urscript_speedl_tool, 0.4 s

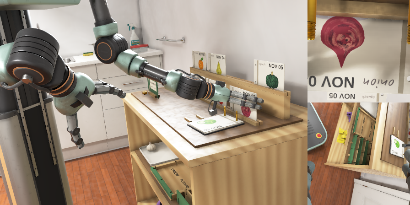R -148 202 619, 22 70 68, 62 -64 45, 126, tips 0 -75 146, 12 74 147, -12 74 147. L 303 306 993, 89 34 30, -32 0 95, 126, tips 0 89 137, 12 -87 138, -12 -89 137. Base. Camera 390, -3 28 96, 100 10 0

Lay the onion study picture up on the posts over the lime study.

speedl(in_tool([0.000, 0.000, 0.000, 0.00, 0.00, 0.00]), a=5) # right
rq_move(0) # right
set_thumb([0.000, 0.000, 0.000]) # right
set_index([0.000, 0.000, 0.000]) # right
set_middle([0.000, 0.000, 0.000]) # right
speedl(in_tool([-0.029, 0.001, -0.012, 0.00, 0.00, 0.00]), a=5) # left
rq_move(0) # left
set_thumb([0.000, 0.000, 0.000]) # left
set_index([0.000, 0.000, 0.000]) # left
set_middle([0.000, 0.000, 0.000]) # left
set_base([0.000, 0.000, 0.000])
